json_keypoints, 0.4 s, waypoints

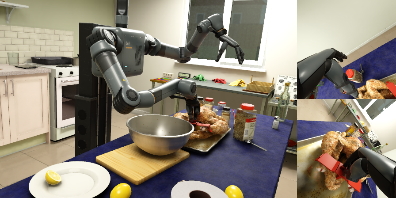R 435 137 119, 16 3 -99, -3 100 3, 2, tips 17 39 122, 25 59 124, 6 58 123, -14 43 56. L 570 235 445, 0 0 -100, -100 0 0, 96, tips 17 13 122, 29 -106 123, 6 -107 125, -18 -107 121. Base. Camera 746 -1129 509, -41 89 -22, 90 43 6
{"right": {"points": [415.4, 133.3, 236.9, 435.4, 125.8, 118.3, 434.9, 148.3, 118.9], "thumb": [17.2, 39.3, 121.6], "index": [24.6, 58.5, 123.8], "middle": [5.6, 57.9, 123.2], "ring": [-13.6, 43.0, 56.2]}, "left": {"points": [570.4, 235.4, 564.7, 512.4, 235.3, 444.7, 628.4, 235.3, 444.7], "thumb": [16.9, 12.7, 122.0], "index": [29.1, -106.0, 123.5], "middle": [5.6, -106.9, 124.6], "ring": [-18.0, -107.0, 121.0]}, "base": [0.0, 0.0, 0.000]}

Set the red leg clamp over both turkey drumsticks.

{"right": {"points": [416.0, 133.4, 230.3, 436.0, 127.2, 111.7, 435.4, 147.2, 112.2], "thumb": [19.1, 54.9, 115.2], "index": [23.6, 49.1, 120.4], "middle": [5.6, 49.2, 119.1], "ring": [-13.4, 42.5, 56.6]}, "left": {"points": [570.4, 235.4, 564.6, 512.4, 235.3, 444.6, 628.4, 235.3, 444.6]}}
